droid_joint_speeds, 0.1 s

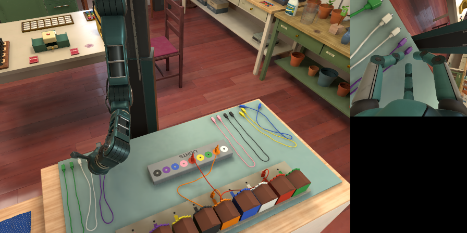R joints -8 29 69 -40 -107 -157, 426 -45 906, -67 -26 -69, -64 68 36, 24, tips 0 -20 152, 18 10 152, -18 10 152. Torso joints 736. Base. Camera 1017 253 1708, -72 -2 -70, -2 100 0

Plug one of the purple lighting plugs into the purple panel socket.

[0.02, -0.04, -0.03, 0.01, 0.06, 0.03, 0.84, 0.000, 0.000, 0.000, 0.000, 0.000, 0.000, 0.000, 0.000, 0.000, 0.000, 0.000, 0.000, 0.00]
